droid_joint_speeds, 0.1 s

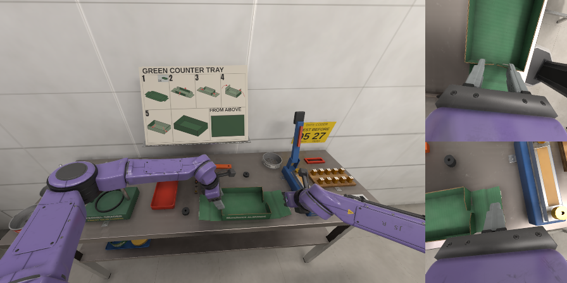R joints 114 67 51 125 38 62 45, 521 -246 74, 57 5 -82, 17 -98 5, 0. L joints 92 34 78 101 74 72 -34, 488 26 51, 5 -31 -95, -99 -16 0, 49. Torso joints 696. Base. Camera 133 12 627, 79 10 -60, 13 -99 0

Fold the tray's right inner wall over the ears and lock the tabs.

[-0.17, 0.27, -0.09, -0.21, 0.16, -0.52, -0.17, 1.00, 0.00, 0.01, 0.00, 0.00, 0.01, 0.00, -0.01, 0.47, 0.000, 0.000, 0.000, 0.00]
